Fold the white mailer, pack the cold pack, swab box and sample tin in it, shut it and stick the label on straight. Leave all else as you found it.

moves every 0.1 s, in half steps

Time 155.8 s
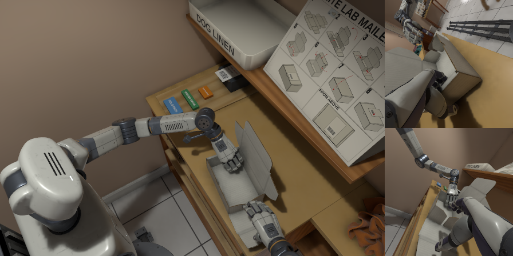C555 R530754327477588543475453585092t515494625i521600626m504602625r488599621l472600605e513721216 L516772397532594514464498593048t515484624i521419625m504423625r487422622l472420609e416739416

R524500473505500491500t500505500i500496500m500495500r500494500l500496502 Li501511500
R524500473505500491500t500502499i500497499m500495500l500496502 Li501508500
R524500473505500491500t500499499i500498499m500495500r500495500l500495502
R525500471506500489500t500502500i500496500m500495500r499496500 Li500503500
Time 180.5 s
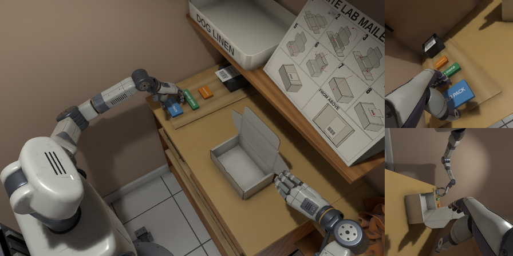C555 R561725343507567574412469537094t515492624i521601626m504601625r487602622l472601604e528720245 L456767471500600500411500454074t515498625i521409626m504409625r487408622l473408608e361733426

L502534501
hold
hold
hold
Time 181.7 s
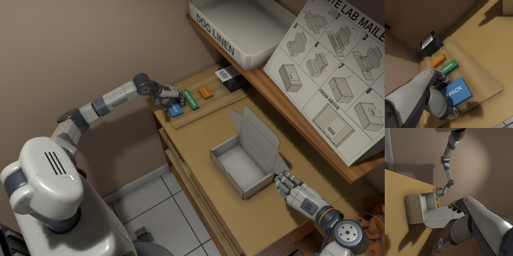C555 R561725343507567574412469537094t515492624i521601626m504601625r487602622l472601604e528720245 L456771472500600500411501454059t515491625i521418626m504417625r488420622l474418611e361734425

Lt500496500m500505500r500505500l499492498
Lt500496500i500505500m500505500r500505500
Lt500501500i500505500m500505500r500499500
Lm500505500r500499500
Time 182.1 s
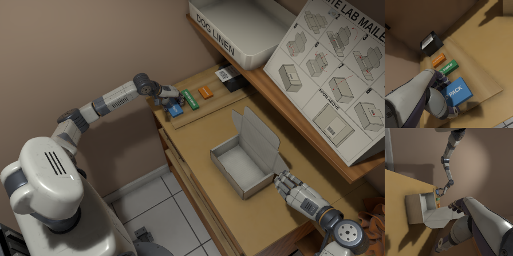C555 R561725343507567574412469537094t515492624i521601626m504601625r487602622l472601604e528720245 L456771472501600500411501454055t515491625i521421626m504422625r487422622l473410609e361734425

Li500505500m500499500
Li500506500m500499500
hold
Lt500497500i500502500m500502500r500501500
Lt500492500i500504499m500503500
Lt501486499i500507499m500504499r500502500
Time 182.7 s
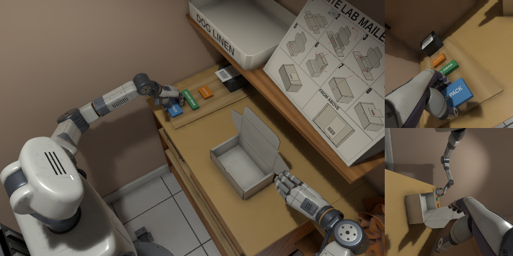C555 R561725343507567574412469537094t515492624i521601626m504601625r487602622l472601604e528720245 L456771472501600500411501454054t515491625i521422626m504422626r487422622l473410609e361734425

L499502502
L499490502t501487499i499509499m500505499r500502500e498488506
L500474500t500487499
L500448500
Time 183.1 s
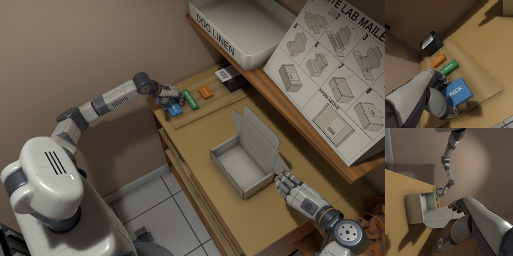C555 R561725343507567574412469537094t515492624i521601626m504601625r487602622l472601604e528720245 L456769472500600500411500454052t515489625i521423626m504423625r487423622l473410609e361733426

L501434498r500502500
L500448500
hold
hold
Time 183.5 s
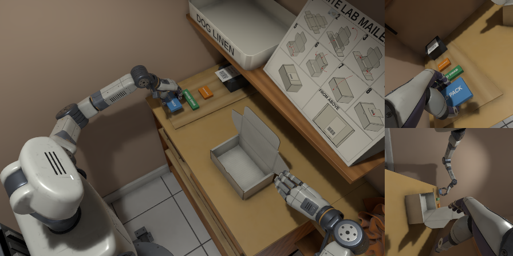C555 R561725343507567574412469537094t515492624i521601626m504601625r487602622l472601604e528720245 L456760472500600500411500454052t515489625i521423626m504423625r487423622l473410609e362730428

hold
L519468482
L543442460500498500500
L570440438500496500500
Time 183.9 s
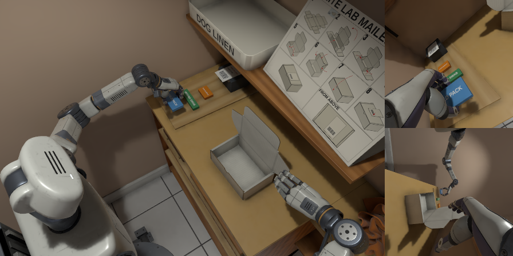C555 R561724343507567574412469537094t515492624i521601626m504601625r487602622l472601604e528720245 L460755469500600500411500454052t515489625i521423626m504423625r487423622l473410609e364729429

L582468427500494500500
L588488421500494500500
L589492420500494500500
L586494417500494500500
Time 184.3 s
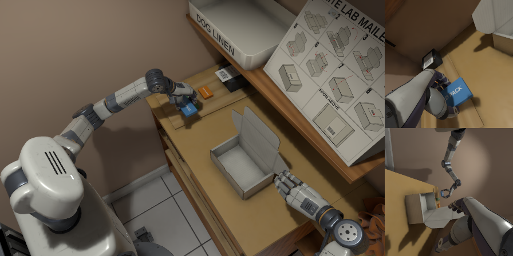C555 R561725343507567574412469537094t515492624i521601626m504601625r487602622l472601604e528720245 L476751454500600500413500450052t515489625i521423626m504423625r487423622l473410609e379733429

L585494416500494500500
L583496412
L582496409500496500500
L576498407t499487498r500502499
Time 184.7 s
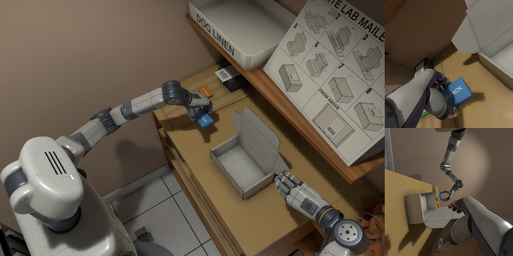C555 R561725343507567574412469537094t515492624i521601626m504601625r487602622l472601604e528720245 L492750438500600500415500447052t515489625i521423626m504423625r487423622l473410609e396736425

L573498405
L570498402
L567500403
L565500399
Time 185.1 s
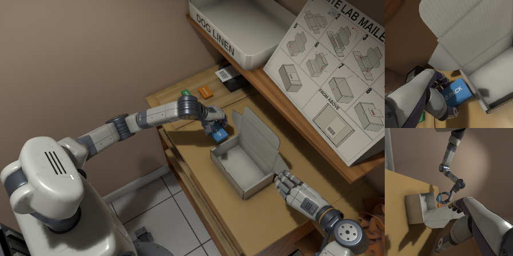C555 R561725343507567574412469537094t515492624i521601626m504601625r487602622l472601604e528720245 L506750419500600500415500447052t515490624i521424626m504423625r487424621l473410609e412738419

L564500398
L564500398e575496454
L562504399e572494452
L558520408
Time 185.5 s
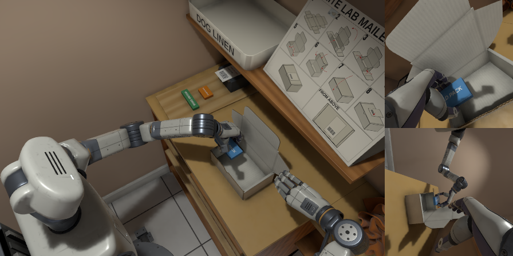C555 R561725343507567574412469537094t515492624i521601626m504601625r487602622l472601604e528720245 L518750400500600500415500447052t515490624i521424626m504423625r487424621l473410609e426738410

L551542418
L533574447
L514596475
L502596497
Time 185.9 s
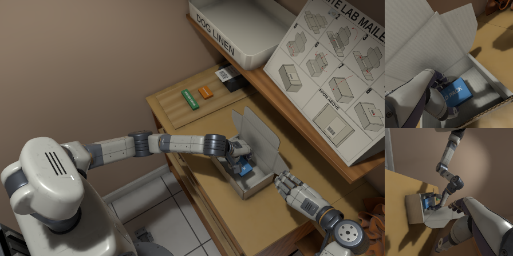C555 R561725343507567574412469537094t515492624i521601626m504601625r487602622l472601604e528720245 L526762388499600500415499447052t515490624i521424626m504423625r487424621l473410609e431742402

L499578502
L499542502
L498518499501498498500
L498504499
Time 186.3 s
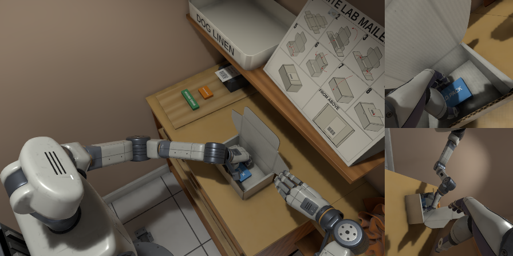C555 R561724343507567574412469537094t515492624i521601626m504601625r487602622l472601604e528720245 L526772388500600500416500446052t515490624i521424626m504423625r487424621l473410609e428746400

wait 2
Lt500493500i500504500m500502500r500501500
Lt500499500i499500500m500501500r500500501
Lt500502500i500498500m500498500r500498500l500498499
Lt500504500i500496500m500496500r500496500l500496498
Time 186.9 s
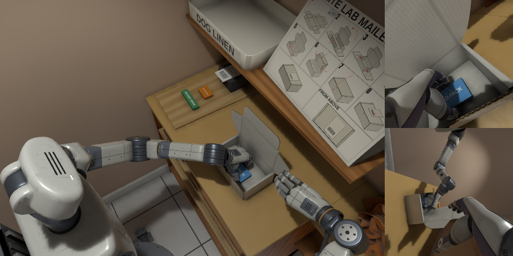C555 R561725343507567574412469537094t515492624i521601626m504601625r487602622l472601604e528720245 L526772388501600500416501446055t515492624i520423626m504423625r487423622l473410609e428747400

Li500495500m500495500r500495499l500497499
Ll499500500
Lt500499500m500497500r500498500l499502501
Li500497500l500505501
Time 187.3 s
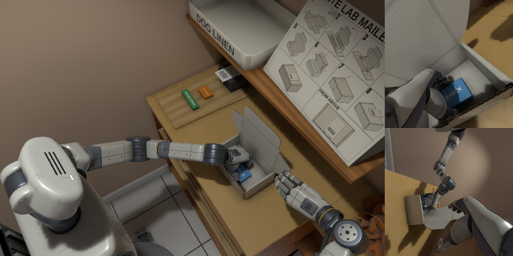C555 R561725343507567574412469537094t515492624i521601626m504601625r487602622l472601604e528720245 L526772388501600500416501446061t514494624i520419625m504418625r487418621l472410609e428747400

L500494503
L500478503t500499500m500499500
L502446501i500497500m500497500r500498500e516474512
L500412500t500499500m500498500
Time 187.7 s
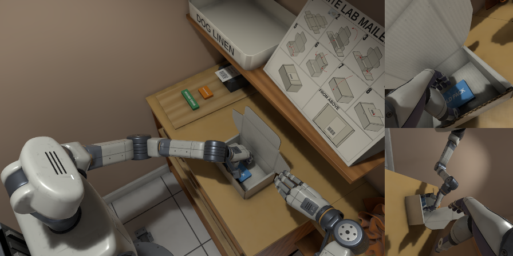C555 R561725343507567574412469537094t515492624i521601626m504601625r487602622l472601604e528720245 L526766388500600500416500446062t515493624i520416626m504416625r487417621l473413609e429745401

L490398513t500498500i500499500m500499500
L476408537t500498500e502462537
L459438567t501496500i501501500m500501500l500501500e472466556
L446468587t501491500i501504500m500502500
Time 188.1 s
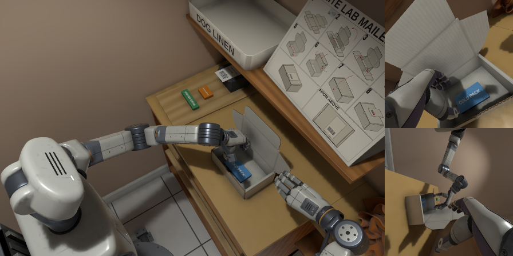C555 R561725343507567574412469537094t515492624i521601626m504601625r487602622l472601604e528720245 L520751396500600500416500446059t515490624i521416625m504416625r487416621l473414609e429738408

L440490595t500497500i500501500m500501500r500501500l500501500
L437500598t500494500i500503500m500503500l500501500
L439502599t500502500i500501500m500502500r500502500l500501500
L439502599t500502500m500501500l500501500
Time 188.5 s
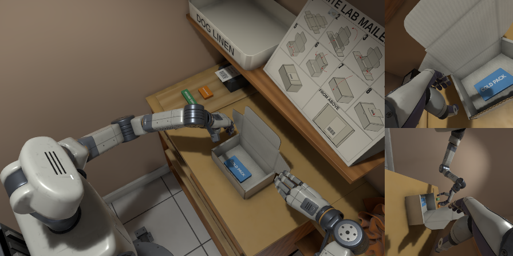C555 R561725343507567574412469537094t515492624i521601626m504601625r487602622l472601604e528720245 L508750415500600500416500446052t515486624i521419626m504419625r487417621l473416609e415737418

L440500601t500502500l500501500
L439500602499502502500
L442500602i500501500m500501500r500501500l500501500e430482535
L445500601500502500500
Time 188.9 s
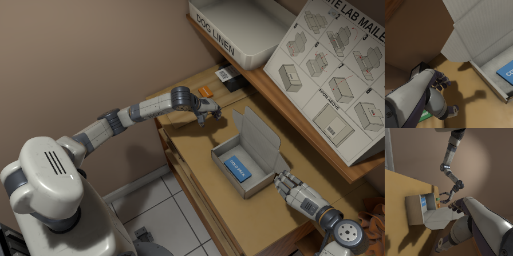C555 R561725343507567574412469537094t515492624i521601626m504601625r487602622l472601604e528720245 L497750435500600500415500447053t515487624i521419626m504419625r487418621l473417609e402735424

L445500604500502500500
L448500604500504500500
L451500606500506500500
L453500607
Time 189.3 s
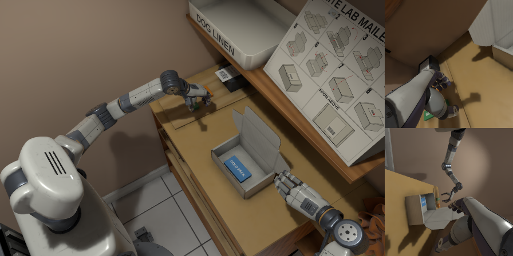C555 R561725343507567574412469537094t515492624i521601626m504601625r487602622l472601604e528720245 L487750455500600499414500450053t515487624i521420626m504419625r487419621l473417609e391732429

L453500607500506500500
L454500606500506500500
L456512603501506498500
L462536592503504500500
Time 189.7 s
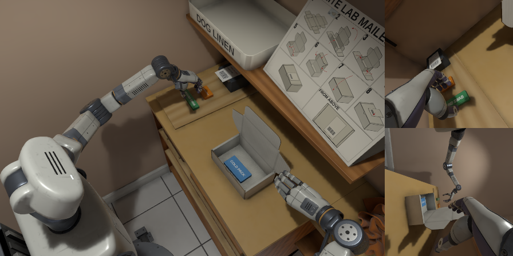C555 R561725343507567574412469537094t515492624i521601626m504601625r487602622l472601604e528720245 L478751475500600500412500453053t515487624i521420626m504419625r487419621l473417609e386728431

L472544566502504501500
L484528533
L495508509
hold
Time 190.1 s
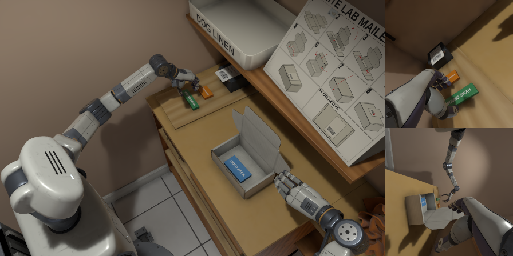C555 R561725343507567574412469537094t515492624i521601626m504601625r487602622l472601604e528720245 L475756482500600500411500454053t515487624i521420626m504419625r487419621l473417609e385728431

hold
hold
hold
L503540500
L504576501
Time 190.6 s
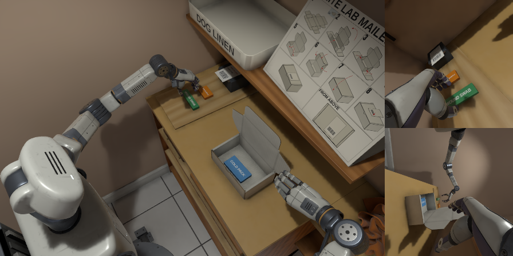C555 R561725343507567574412469537094t515492624i521601626m504601625r487602622l472601604e528720245 L475758482500600500411500454053t515487624i521420626m504419625r487419621l473417609e385728431

L504588501
L503564502
L502532501
hold
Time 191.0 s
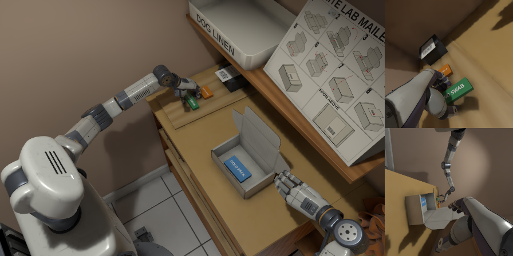C555 R561725343507567574412469537094t515492624i521601626m504601625r487602622l472601604e528720245 L476771482500600500411500454053t515487624i521420625m504420625r487419621l473417609e386733428

hold
hold
Lt500495500i500505500m500505500r500505500l500504500
hold
Li500505500m500505500r500505500l500504500
